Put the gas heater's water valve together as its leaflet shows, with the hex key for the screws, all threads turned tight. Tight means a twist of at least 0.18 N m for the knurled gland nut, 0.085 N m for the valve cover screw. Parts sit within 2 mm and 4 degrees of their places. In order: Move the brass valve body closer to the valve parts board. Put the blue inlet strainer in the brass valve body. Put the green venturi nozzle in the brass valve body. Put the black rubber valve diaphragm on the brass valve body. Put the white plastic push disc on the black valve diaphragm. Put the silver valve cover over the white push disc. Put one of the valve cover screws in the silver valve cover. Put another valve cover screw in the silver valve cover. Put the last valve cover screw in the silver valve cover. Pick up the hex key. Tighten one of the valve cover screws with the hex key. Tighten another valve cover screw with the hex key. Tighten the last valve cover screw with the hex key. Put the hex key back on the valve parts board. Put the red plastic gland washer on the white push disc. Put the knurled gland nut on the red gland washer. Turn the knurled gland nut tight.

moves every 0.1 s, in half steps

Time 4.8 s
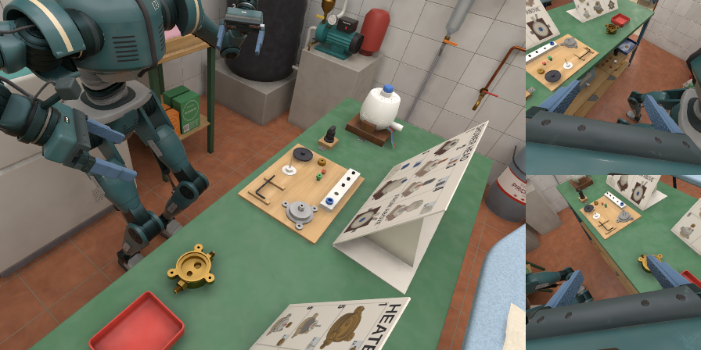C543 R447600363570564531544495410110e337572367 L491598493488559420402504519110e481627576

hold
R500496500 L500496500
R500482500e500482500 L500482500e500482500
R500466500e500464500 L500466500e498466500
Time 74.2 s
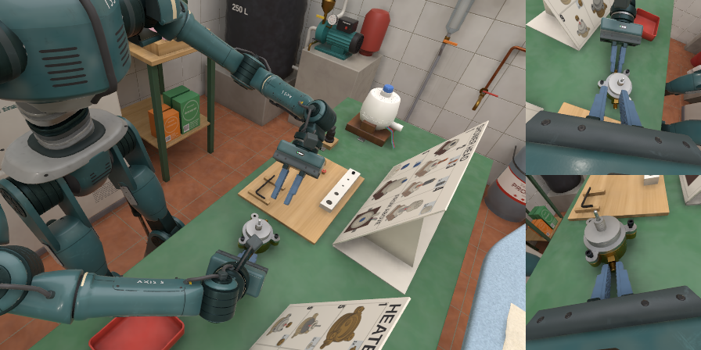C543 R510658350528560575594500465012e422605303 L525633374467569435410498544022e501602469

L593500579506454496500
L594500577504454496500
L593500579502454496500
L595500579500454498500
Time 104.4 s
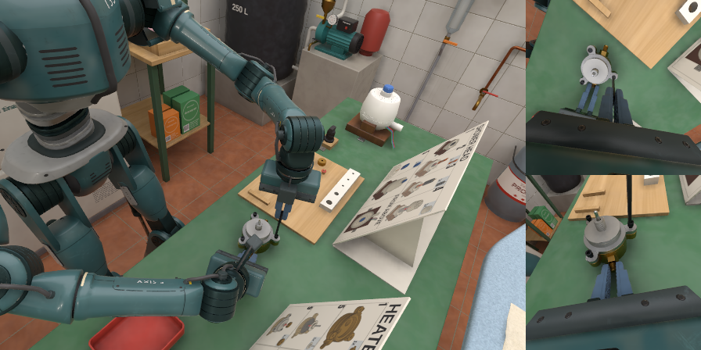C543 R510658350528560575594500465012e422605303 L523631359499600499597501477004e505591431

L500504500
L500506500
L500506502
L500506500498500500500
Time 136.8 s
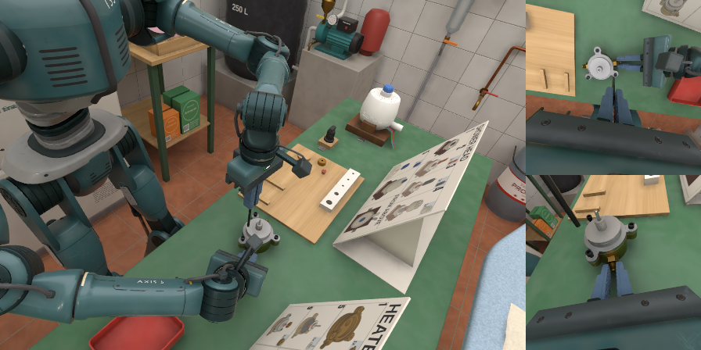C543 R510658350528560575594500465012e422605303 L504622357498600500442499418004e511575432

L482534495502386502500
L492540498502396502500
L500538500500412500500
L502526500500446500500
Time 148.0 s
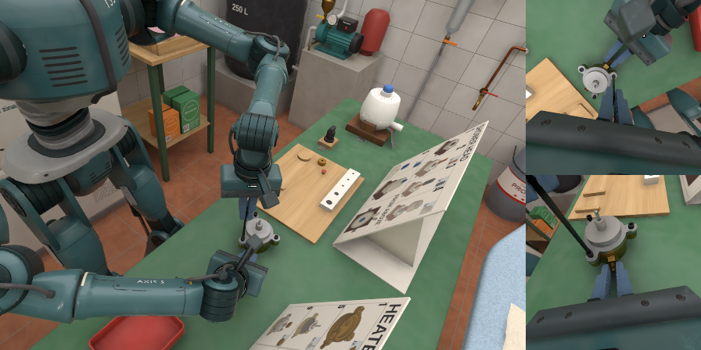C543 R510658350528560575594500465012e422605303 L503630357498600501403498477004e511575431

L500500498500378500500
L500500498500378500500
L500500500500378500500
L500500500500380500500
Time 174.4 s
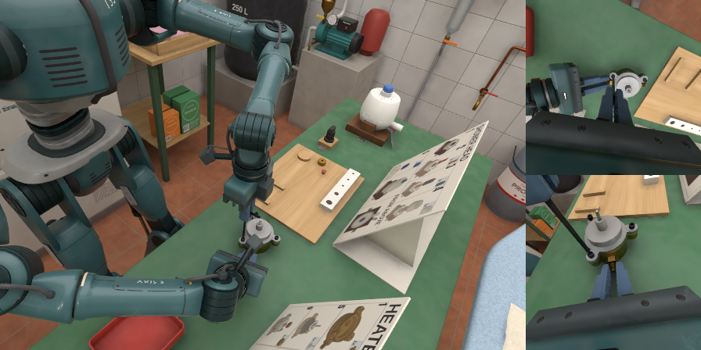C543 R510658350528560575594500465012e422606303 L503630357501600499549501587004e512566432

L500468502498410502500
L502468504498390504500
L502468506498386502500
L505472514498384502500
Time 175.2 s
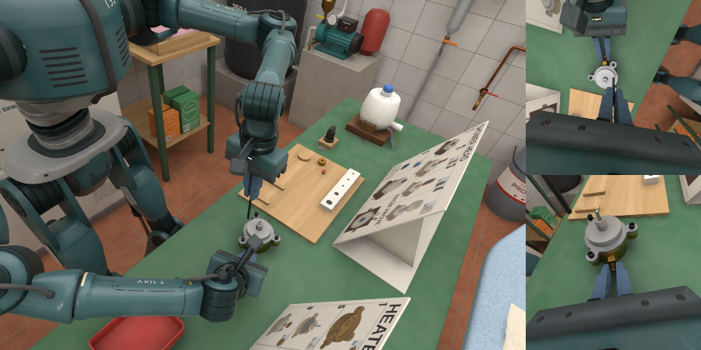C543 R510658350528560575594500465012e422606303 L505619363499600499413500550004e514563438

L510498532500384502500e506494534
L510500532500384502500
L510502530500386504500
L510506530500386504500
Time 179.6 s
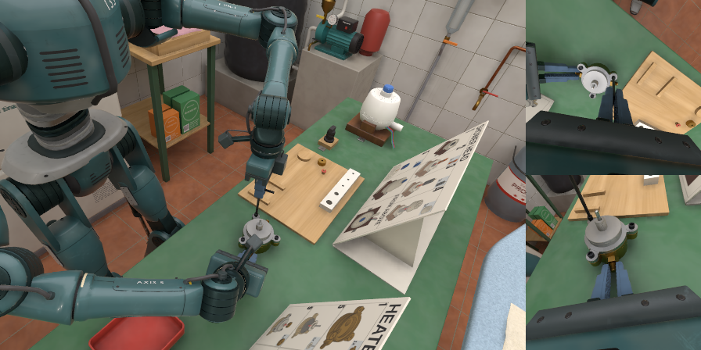C543 R510658350528560575594500465012e422606303 L511632375500600499543501590004e516564450

L502500500502620500500
L500498500500610498500
L500492500500566498500
L500484500500512500500
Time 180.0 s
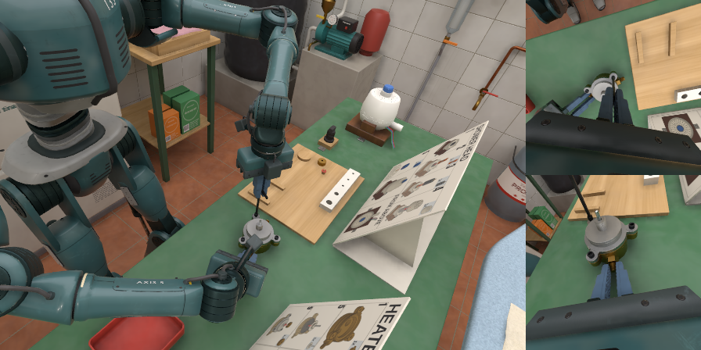C543 R510658350528560575594500465012e422606303 L511632375499600498592502540004e516564450

L500486500502452500500
L500496500500406500500
L500500500500384500500
L500500500500378500500
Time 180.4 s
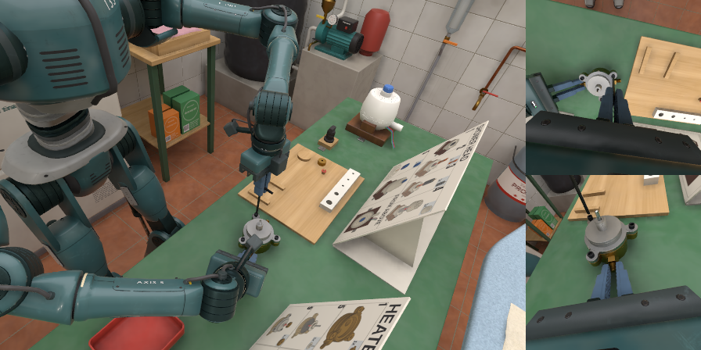C543 R510658350528560575594500465012e422606303 L511630375500600499557501582004e516564450

L500500500500378500500e500496498
L500500500498380500500
L500500500498380500500
L498502500500378500500
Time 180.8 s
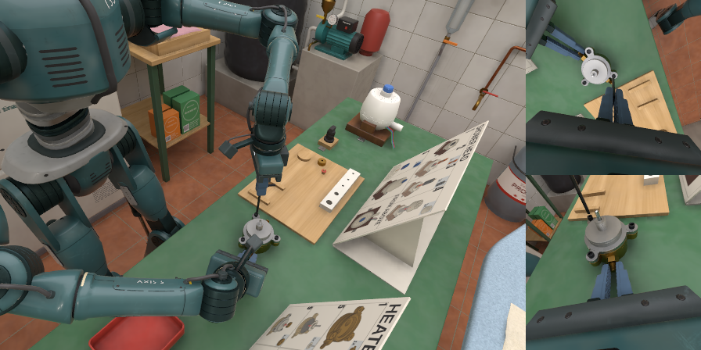C543 R510658350528560575594500465012e422606303 L511630375500600500473500596004e516564450

L500500500500378500500
L500500500500378500500
L500500502500378500500
L498500500500378500500
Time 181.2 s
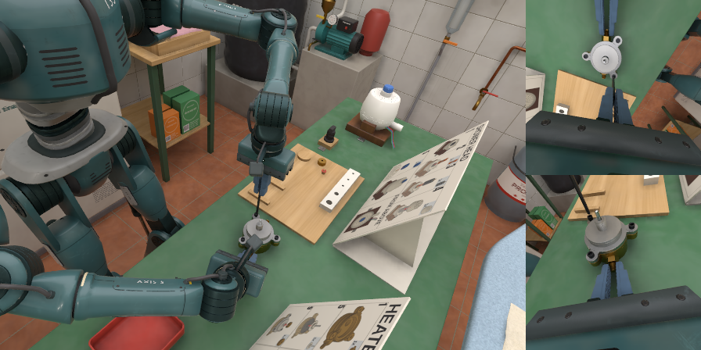C543 R510658350528560575594500465012e422606303 L511630375499600501408499539004e516565449

L498500500500378500500
L500500500500380500500e500500502
L500500500500380500500
L500498500500378500500
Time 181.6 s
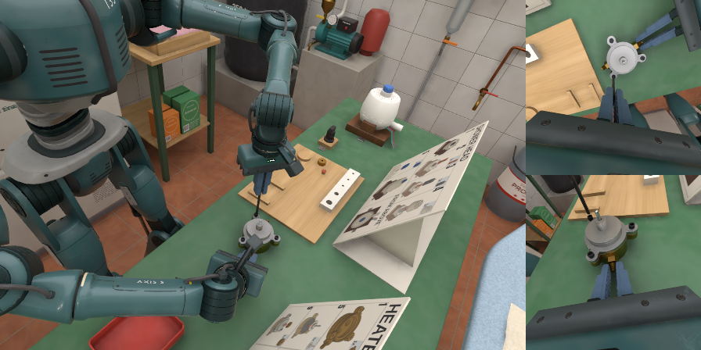C543 R510658350528560575594500465012e422606303 L511630375498600501411499454004e515566450

L500500500500378500500
L500500500500378500500
L500500498500378500500
L500500500500378500500
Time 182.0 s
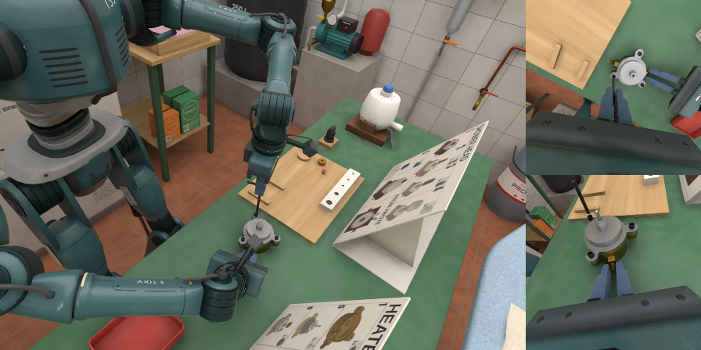C543 R510658350528560575594500465012e422606303 L511630375497600500480499402004e515568450

L500500500500380500500
L500500500500380500500e500500500
L500502500500378500500
L500504500500386500500
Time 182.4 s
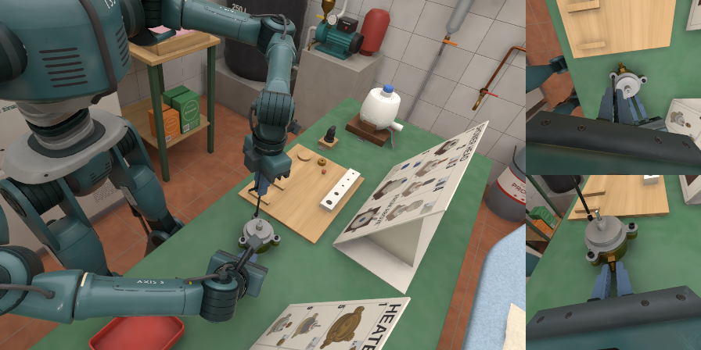C543 R510658350528560575594500465012e422606303 L511630375498600499563500422004e515569451

L500508500500428500500
L500508500500472500500
L500508498
L500506500
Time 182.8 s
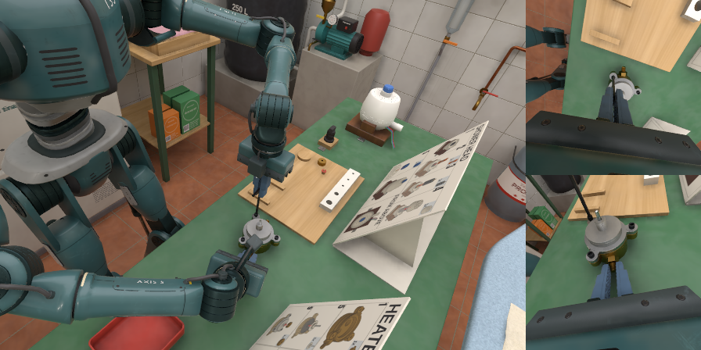C543 R510658350528560575594500465012e422606303 L511632375498600498584501446004e515571451

hold
L500502500
hold
hold
L500500500500548500500
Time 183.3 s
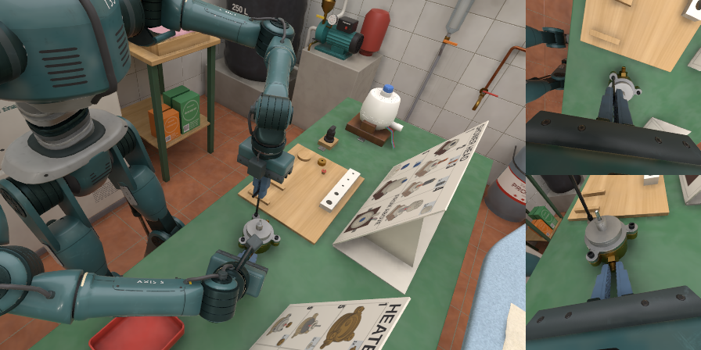C543 R510658350528560575594500465012e422606303 L511632375498600498584501446004e515571451

L500500500500598500500
L500500502502620500500
L500500502502622498500
L500500502500622498500
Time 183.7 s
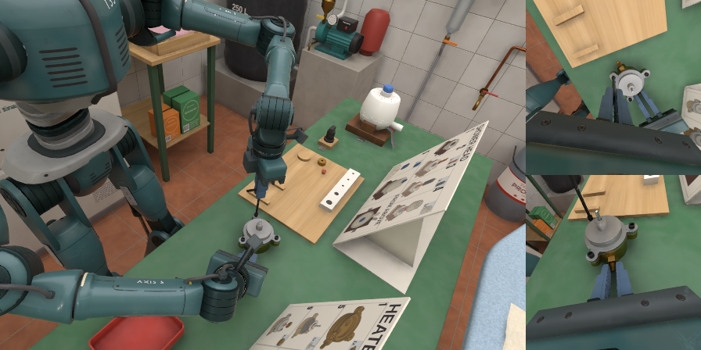C543 R510658350528560575594500465012e422606303 L510632375497600499522500402004e515570450

L500500500500622500500
L500500500500622500500
L500500500500622498500
L500500500500622498500e502484496
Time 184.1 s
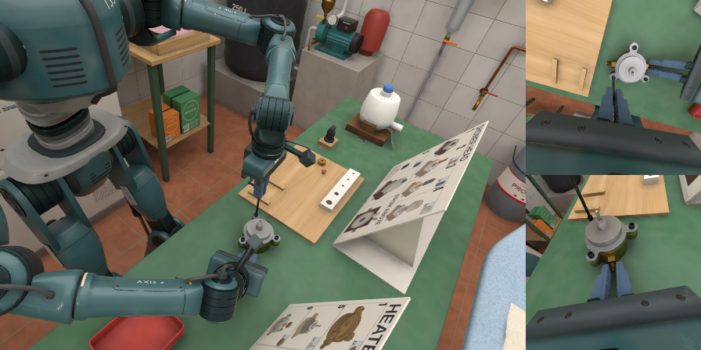C543 R510658350528560575594500465012e422606303 L510632375498600500438499422004e515568450

L502500500500622500500
L502500500500622500500
L502500500500622500500
L500500500500622498500
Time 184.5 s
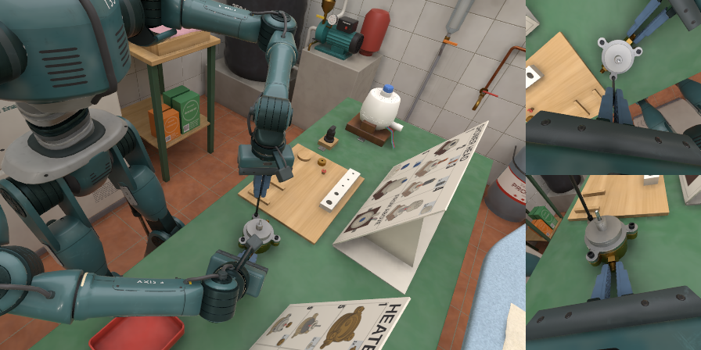C543 R510658350528560575594500465012e422606303 L511632375498600501400498499004e515566449

L500500500500622498500
L502500500500624500500
L502500500500622500500
L502500500500622500500
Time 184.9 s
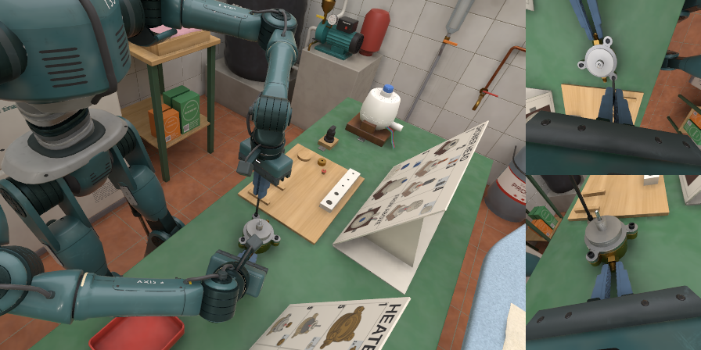C543 R510658350528560575594500465012e422606303 L511632375499600500436499577004e516565449

L502500500500622498500
L502500500502622498500
L500500500502622498500
L502500500502622500500
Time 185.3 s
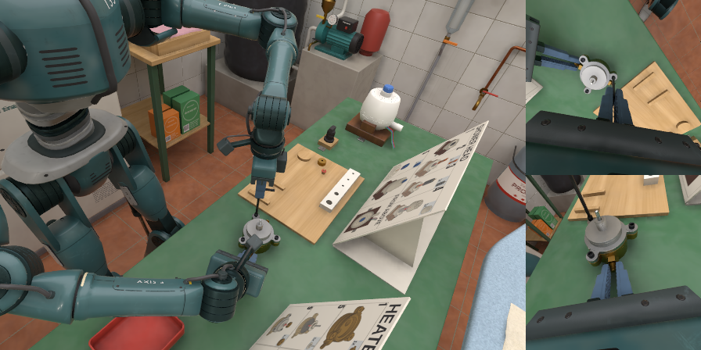C543 R510658350528560575594500465012e422606303 L511632375500600499519501598004e516565450

L502500500500622500500e500490502
L500500500500622500500
L500498500500614498500
L500492500500570498500
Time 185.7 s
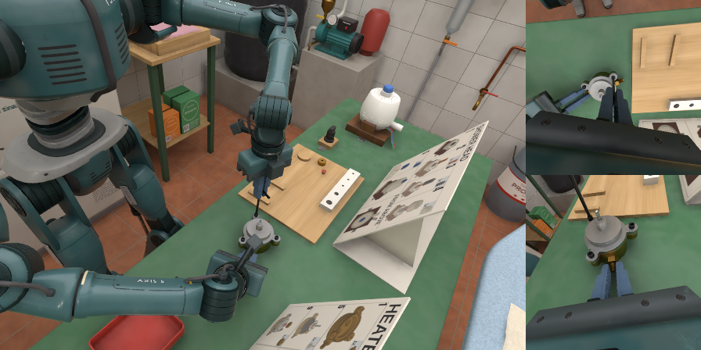C543 R510658350528560575594500465012e423605304 L511632375499600498587502549004e516563450

L500484500500514500500
L500486500500450500500
L500496500500404500500
L500500500500384500500
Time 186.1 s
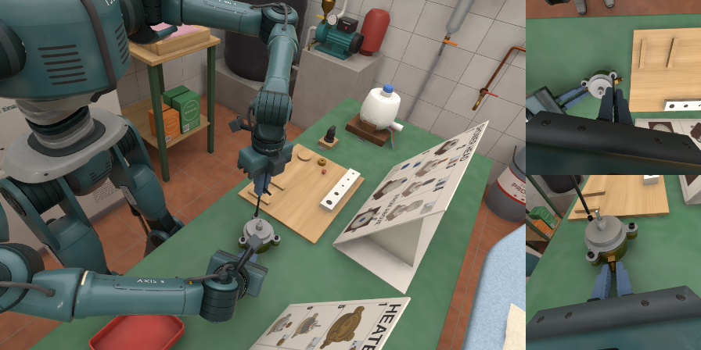C543 R510658350528560575594500465012e423605304 L511630375500600498572501569004e516563450

L500500500500380500500e500500498
L498500500500380502500
L500500500500380502500
L500500500500380500500
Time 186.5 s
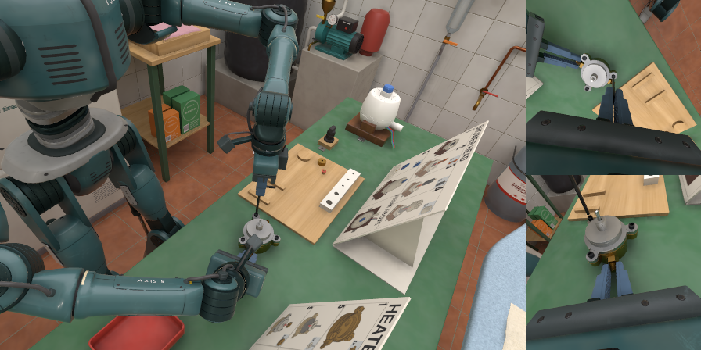C543 R510658350528560575594500465012e423605304 L511630375499600500494500600004e516563450

L500500500500378500500e500502500
L498500500500378500500
L500500500500378500500
L500500500500378500500
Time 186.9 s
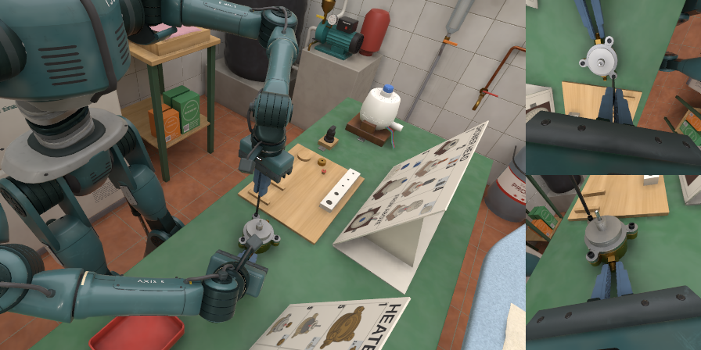C543 R510658350528560575594500465012e422605304 L511630375499600501419499559004e516564449

L500500502500378500500e500502502
L498500500500378500500
L498500500500380500500
L498500500500380500500
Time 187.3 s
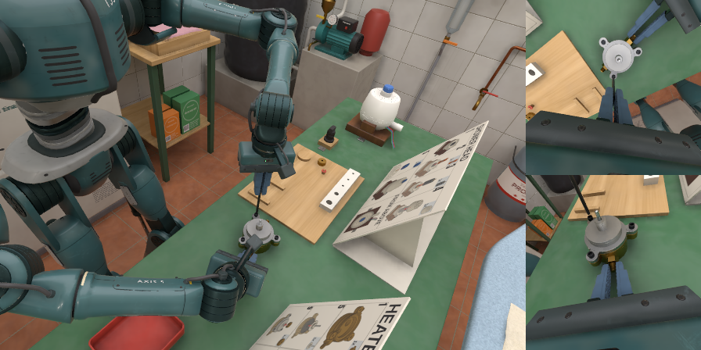C543 R510658350528560575594500465012e422605303 L511630375498600501403498475004e515565449

L500500500500378500500
L500500500500378500500e500502504
L500500500500378500500
L500500498500378500500
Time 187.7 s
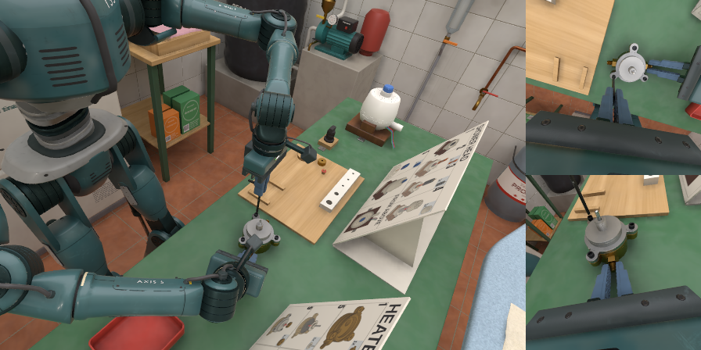C543 R510658350528560575594500465012e422605303 L511630375497600500458499409004e515566450

L500500498500378500500
L500500500500380500500
L500500500500380500500e500502502
L500502500500378500500
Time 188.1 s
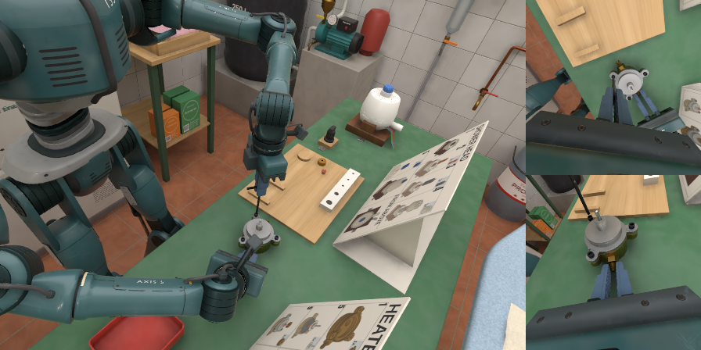C543 R510658350528560575594500465012e422606303 L511630375498600499544500410004e515568451

L500504500500386502500
L500506500500428502500
L502508500500472500500
L500508500
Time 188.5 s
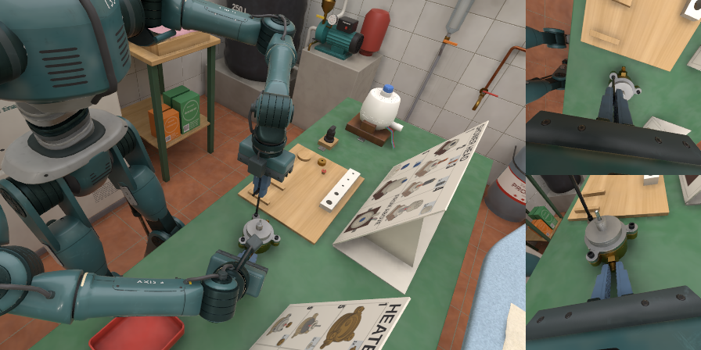C543 R510658350528560575594500465012e422606303 L511631375498600498584501446004e515569451

L500508500
hold
L500502500502500500500
hold
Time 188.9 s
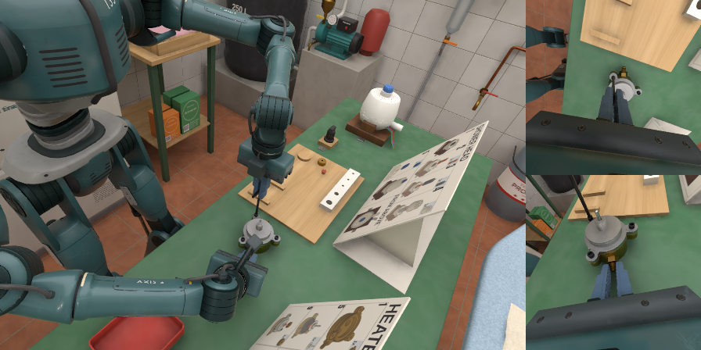C543 R510658350528560575594500465012e422606303 L511632375498600498584501446004e515570451

L500500502
L500500502500508500500
L500500502500548500500
L500500502502594500500
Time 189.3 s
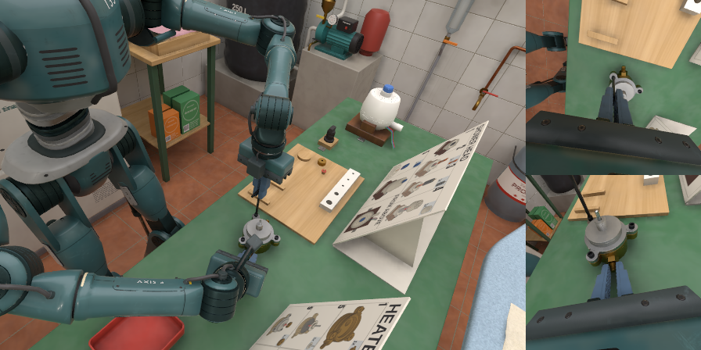C543 R510658350528560575594500465012e422606303 L511632375498600498576501435004e515570451

L500500500502618500500
L500500500502622498500
L500500502500622498500e502484494
L502500502500622500500
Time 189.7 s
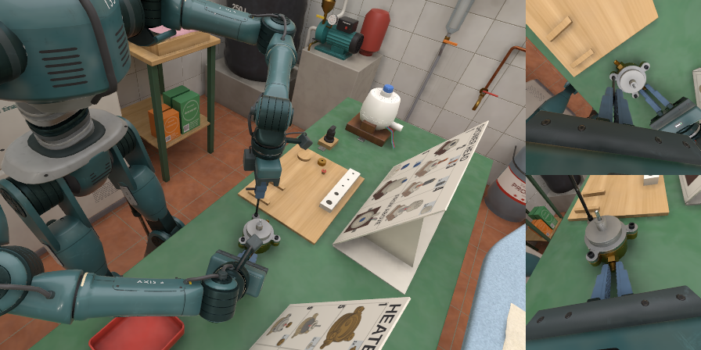C543 R510658350528560575594500465012e422606303 L510632375497600500499500400004e515568450

L502500502500622500500
L500500500500622498500
L500500500500622498500
L502500500500624500500
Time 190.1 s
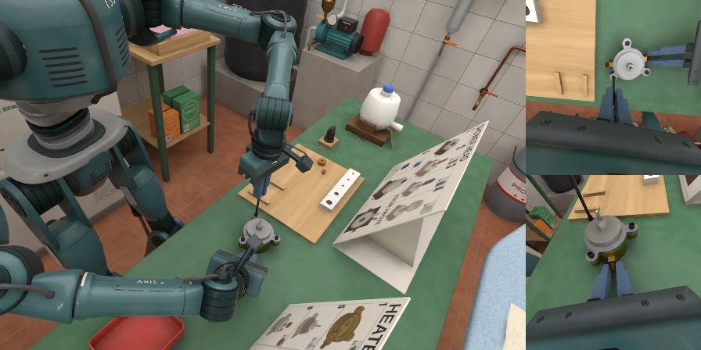C543 R510658350528560575594500465012e422606303 L510633375498600500422499437004e515566449

L502500500500622500500
L500500500500622498500
L500500500500622498500
L502500500500622500500
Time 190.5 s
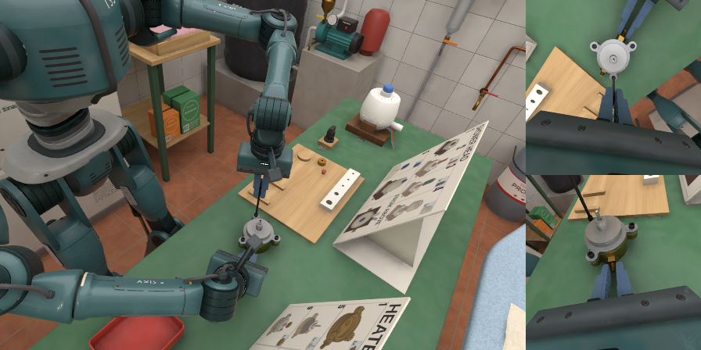C543 R510658350528560575594500465012e422606303 L511633375499600501402499521004e516565449

L502500500502622500500
L502500500500622500500
L500500500500622498500e500490502
L500500502500622498500
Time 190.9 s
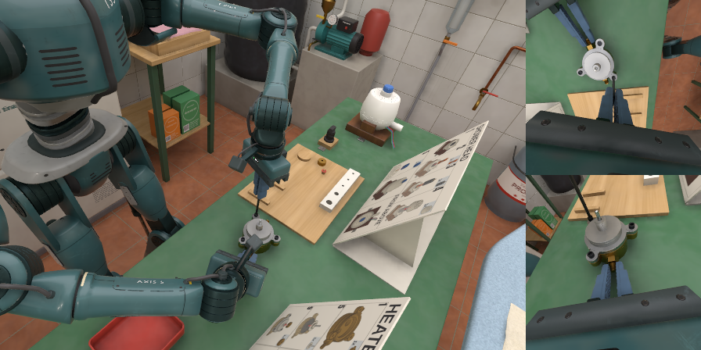C543 R510658350528560575594500465012e422605303 L511633375499600500455500589004e516564449

L502500500502622498500
L502500500502622500500
L502500500502622500500
L502500500500622500500
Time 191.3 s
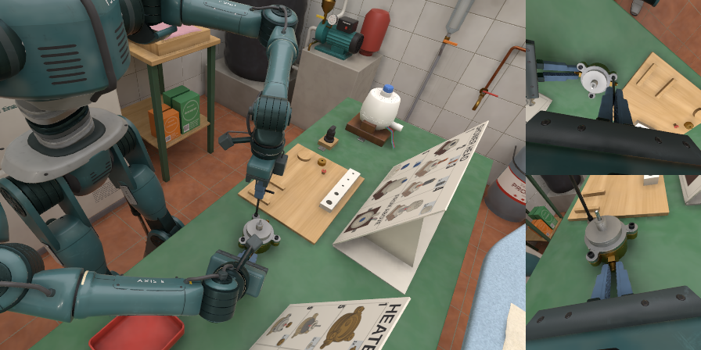C543 R510658350528560575594500465012e423605304 L511633375499600499541501591004e516563450

L500500500500624498500
L500498500500614498500
L500492500500570498500
L500484500500514500500
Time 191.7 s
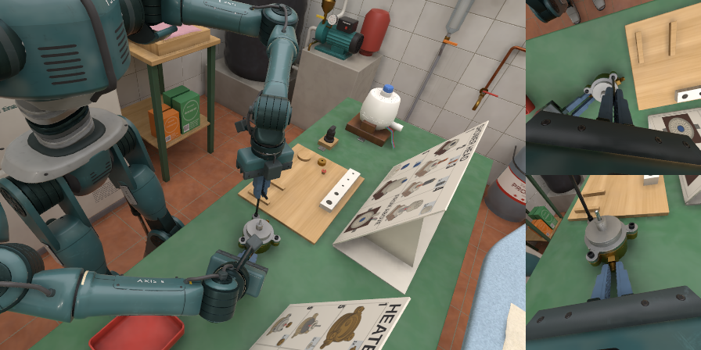C543 R510658350528560575594500465012e423605304 L511632375499600498592502540004e516563450

L500486500500450500500
L500496500500404500500e502494498
Re498504494 L500500500500384500500
L500500500500380502500
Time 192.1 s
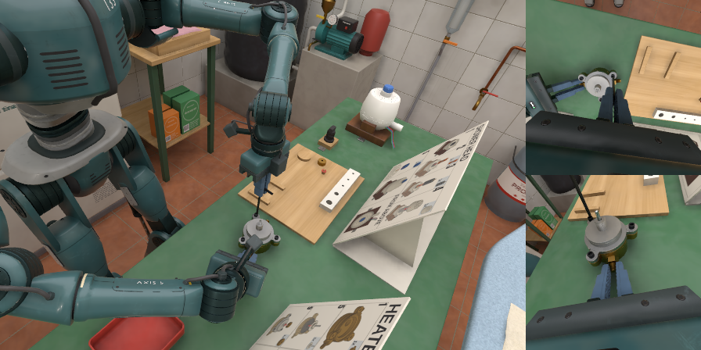C543 R510658350528560575594500465012e422606303 L511631375500600499557501582004e516561450

L500498500500378502500
L498502502500378500500
L500500500500380500500
L500500500500380500500
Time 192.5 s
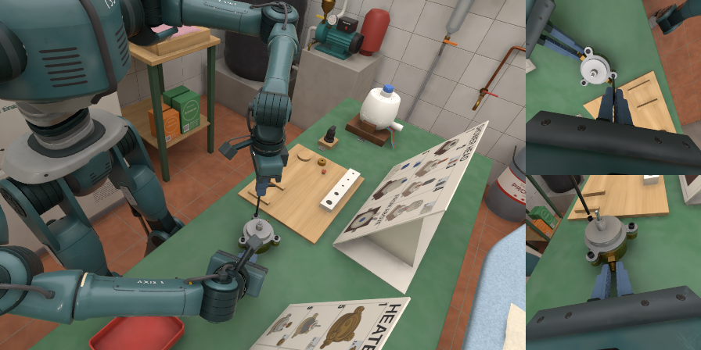C543 R510658350528560575594500465012e422605303 L511630375500600500472500596004e516562449

L500500500500378500500
L500500500500378500500
L500500500498378500500
L498500500498378500500
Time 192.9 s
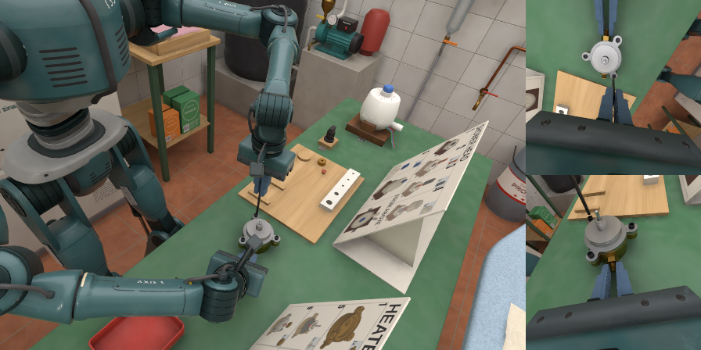C543 R510658350528560575594500465012e422605303 L511630375499600501408499539004e516563449

L498500502500378500500
L500500500500378500500
L500500500500378500500e500500500
L500500500500380500500
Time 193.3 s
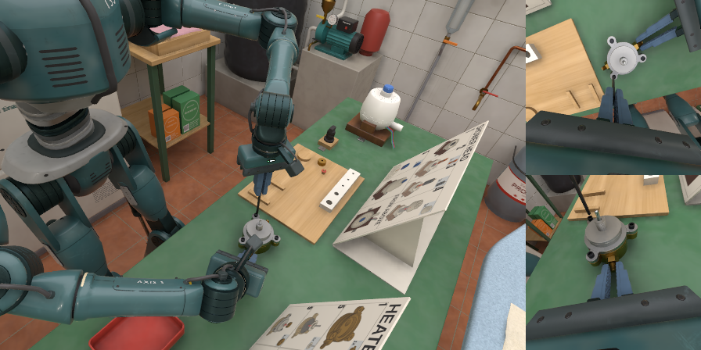C543 R510658350528560575594500465012e422605303 L511631375498600500411498454004e516565450

L500500500500380500500
L500500500500378500500
L500500500500378500500
L500500500500378500500e500500502
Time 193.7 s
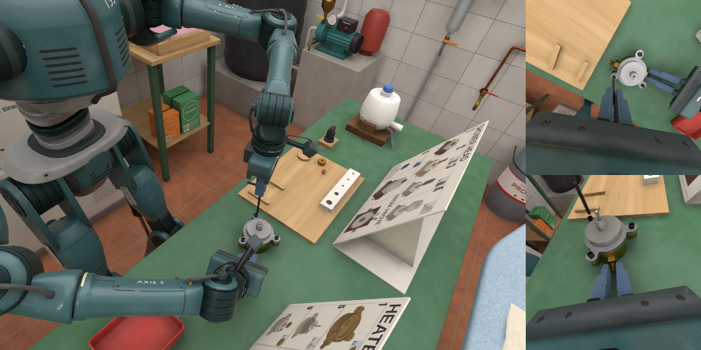C543 R510658350528560575594500465012e422605303 L511631375498600500479499402004e516566450

L500500500500378502500
L500500500500378502500
L500502500500378500500
L500504498500388500500
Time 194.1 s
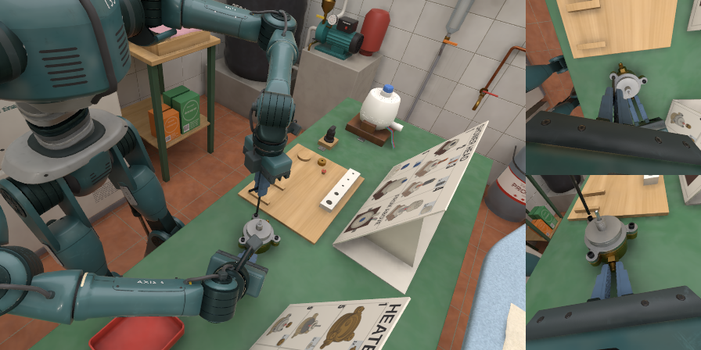C543 R510658350528560575594500465012e422605303 L511631375498600499563501422004e515567451

L500506500500428500500
L500508500500472500500
L500508500
L500506500
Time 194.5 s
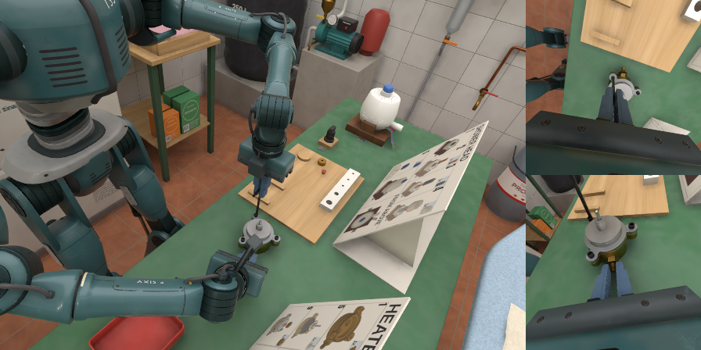C543 R510658350528560575594500465012e422605303 L511632375498600499584501446004e515568451

hold
R500500500500500500500
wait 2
L498502500500500500500
L498498500
L498500500
L500502500
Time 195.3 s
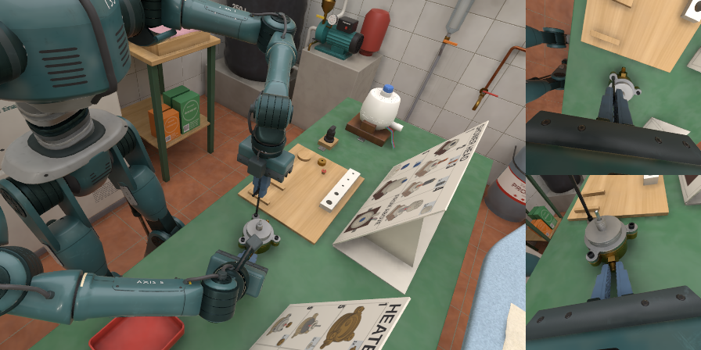C543 R510658350528560575594500465012e422605303 L511632375498600499584501446004e515568451

L500506500
L500506500
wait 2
L500496500
L500486500
L500484500
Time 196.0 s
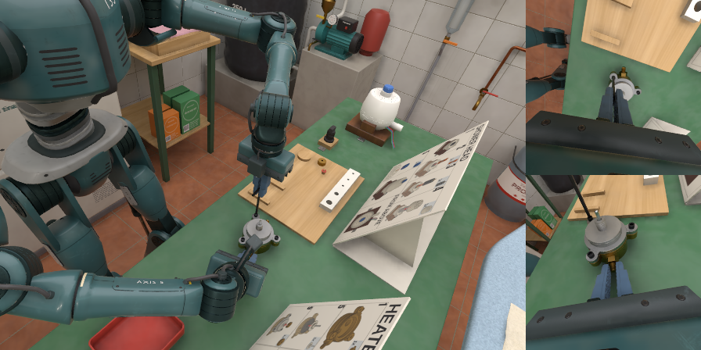C543 R510658350528560575594500465012e422605303 L511631375498600499584501446004e515567451

hold
hold
hold
L500508498
L500514498
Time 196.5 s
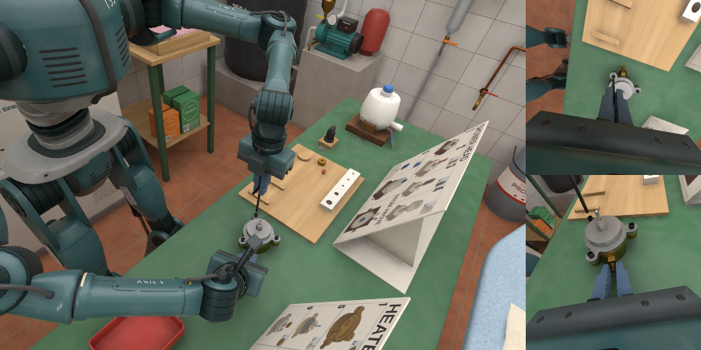C543 R510658350528560575594500465012e422605303 L511630375498600499584501446004e515567451

L500512500
L500508500
L500506500
L500506500
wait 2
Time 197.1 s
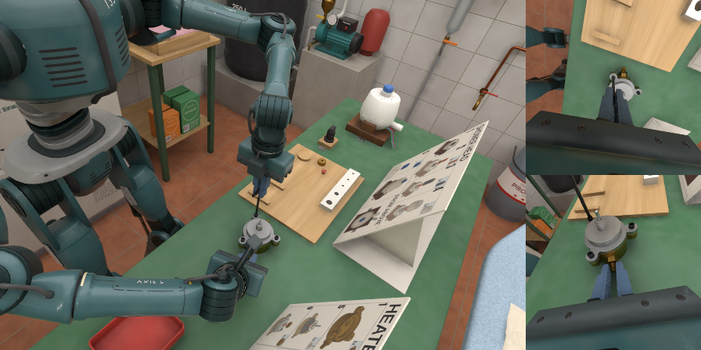C543 R510658350528560574594500465012e422605303 L511632375498600499584501446004e515568451

L500500500
L500496500
L500494500
hold
hold
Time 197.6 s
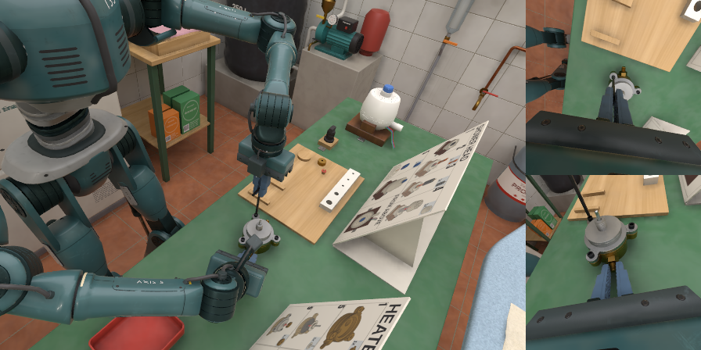C543 R510658350528560575594500465012e422605303 L511631375498600499584501446004e515568451

hold
L500502500
L500504498
L500506500
L500506500
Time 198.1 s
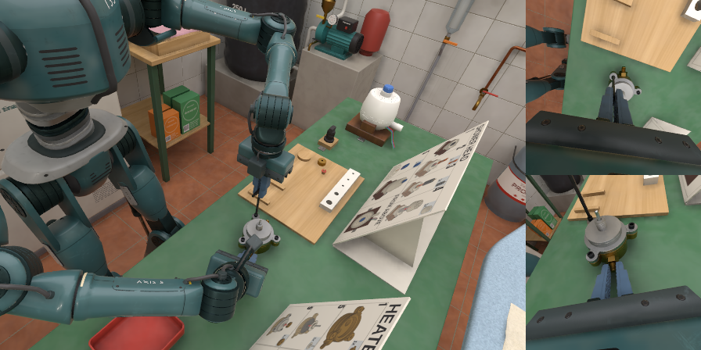C543 R510658350528560575594500465012e422605303 L511632375498600499584501446004e515568450

L500506500
hold
L500504502
hold
hold
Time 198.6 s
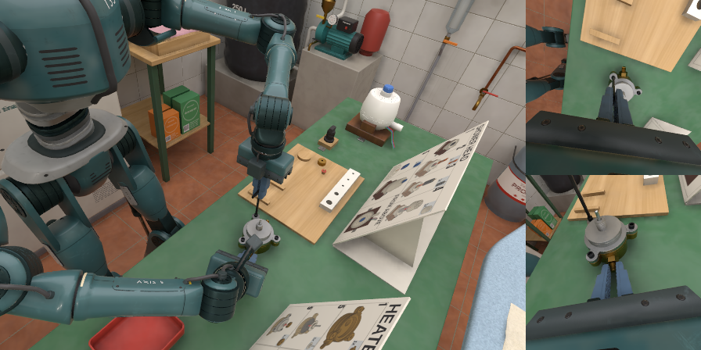C543 R510658350528560575594500465012e422605303 L510633375498600498584501446004e515568451

hold
L500500500500550498500e502488496
L500500500500600498500
L500500500502620500500
